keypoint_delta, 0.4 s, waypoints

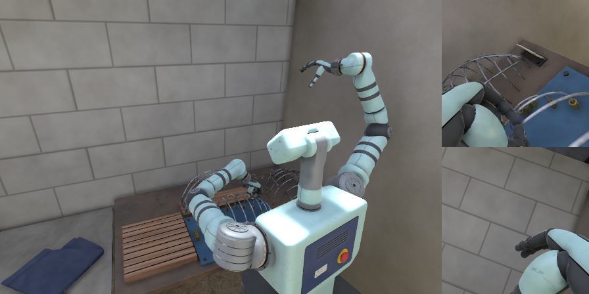R 363 139 1058, -62 70 35, -17 -55 82, 81, tips 13 -10 103, 18 89 104, 3 90 105. L 167 716 990, 1 99 -11, -94 -3 -35, 0, tips 14 -31 90, 16 -44 92, 6 -37 53. Base. Camera 827, 0 40 92, 100 0 0

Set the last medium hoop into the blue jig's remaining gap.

R500500500500500501500500501 L500497500490501496508501503t500508501i499490500m500501506
